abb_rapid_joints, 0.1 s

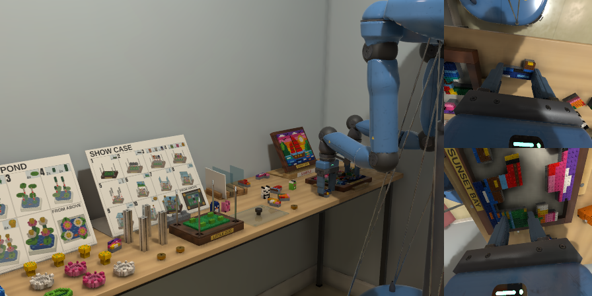R joints -12 -8 112 0 -104 102, 380 -153 40, 1 0 -100, 100 1 1, 40. L joints -20 -14 115 0 -101 16, 328 126 26, 0 0 -100, 6 100 0, 60. Torso joints 661. Base. Camera -747 1731 603, 71 -67 -21, -69 -73 0
T_ROB_R: MoveAbsJ [-12.1,-7.6,111.9,-0.3,-104.1,101.7], vmax, fine, tool0;
T_ROB_R: g_MoveTo 40.4;
T_ROB_L: MoveAbsJ [-19.9,-14.3,115.4,-0.1,-101.4,16.3], vmax, fine, tool0;
T_ROB_L: g_MoveTo 59.7;
Set_torso [661.0];
Set_base [0.0,0.0,0.0];

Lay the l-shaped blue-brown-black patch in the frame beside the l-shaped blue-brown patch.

T_ROB_R: g_MoveTo 69.7;
T_ROB_L: g_MoveTo 47.7;
Set_base [0.0,0.2,0.0];
